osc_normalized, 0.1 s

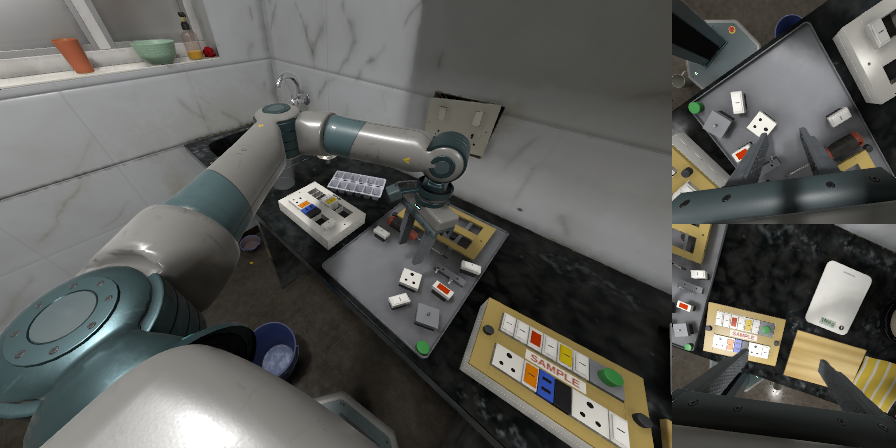R 440 -383 1090, 0 0 -100, 0 -100 0, 128. L 529 82 931, 0 1 -100, 61 80 1, 57. Base. Camera 123 43 1385, 59 39 -71, 55 -84 0

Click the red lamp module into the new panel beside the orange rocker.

[0.000, 0.000, 0.000, 0.000, 0.000, 0.000, -1.00, -0.042, -0.146, -0.018, 0.003, -0.003, 0.123, 0.10, 0.000, 0.000, 0.000]
